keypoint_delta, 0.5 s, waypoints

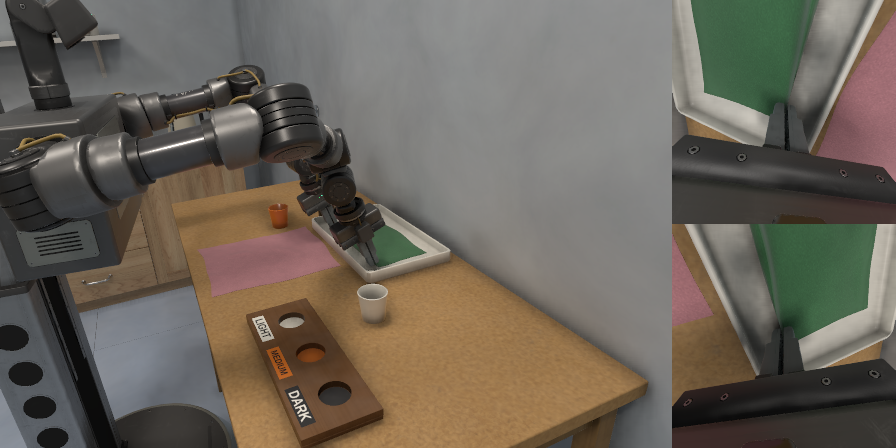R 52 502 947, 32 94 14, 86 -35 37, 2. L -37 501 1154, 32 94 14, -86 35 -37, 2. Base. Camera 526, -2 40 92, 100 6 0

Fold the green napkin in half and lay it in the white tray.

R499500500485507492516494506 L499501500485506493516494506 B500500500
